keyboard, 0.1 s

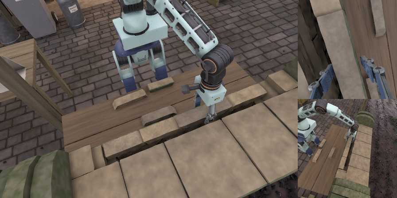R 158 632 367, 1 100 -1, -35 1 94, 72. Base. Camera 919, -8 81 58, 100 10 0

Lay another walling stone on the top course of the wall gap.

> r12
